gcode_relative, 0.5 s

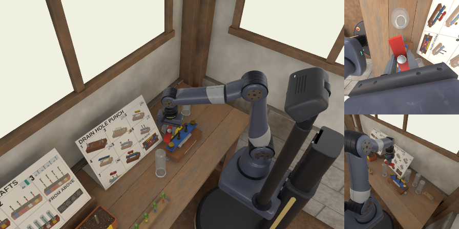R 439 211 244, 0 1 -100, 92 38 0, 30. Base. Camera -73 888 1267, 41 -55 -73, -79 -61 2

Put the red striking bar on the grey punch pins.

G91 G1 X11.5 Y-109.6 Z-35.9 A0.1 B0.0 C-15.7 S0.4
